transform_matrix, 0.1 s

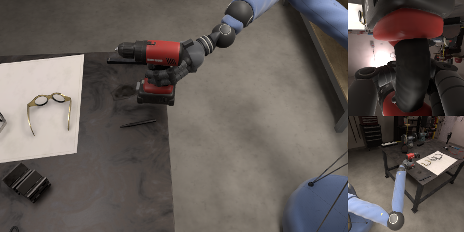R 926 -199 1087, 88 46 -14, -45 89 10, 0, tips 0 -4 173, 15 5 175, -15 4 175. Camera 905 489 1822, -4 -59 -81, -100 6 1
matrix: -0.171 -0.448 0.877 0.926 0.022 0.888 0.458 -0.199 -0.985 0.098 -0.142 1.087; gripper: 0.000; thumb: 0.000 -0.004 0.173; index: 0.015 0.005 0.175; middle: -0.015 0.004 0.175

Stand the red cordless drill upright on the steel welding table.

matrix: -0.198 -0.407 0.892 0.957 0.015 0.909 0.418 -0.228 -0.980 0.096 -0.174 1.086; thumb: 0.000 0.015 0.162; index: 0.015 -0.008 0.169; middle: -0.015 -0.009 0.168
